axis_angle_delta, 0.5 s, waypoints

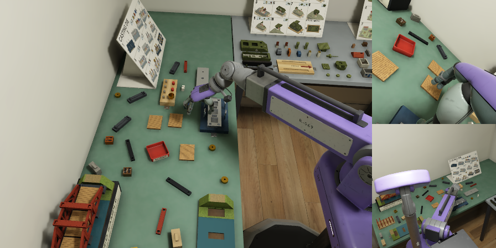R 508 -397 102, -2 -4 -100, 100 4 -2, 70, tips 15 5 122, 23 90 123, 6 90 123, -8 31 78, -18 32 70. Base. Camera 520 446 975, 3 -66 -75, -100 -7 2

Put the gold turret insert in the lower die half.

position: 8.6 12.6 0.0; rotation: -0.34 -0.24 0.91 3.5; gripper: 7.0; thumb: 0.0 -0.1 0.0; index: 0.0 0.0 0.0; middle: 0.0 0.0 0.0; ring: 0.0 0.0 0.0; little: 0.0 0.0 0.0
base: 0.0 0.0 0.0
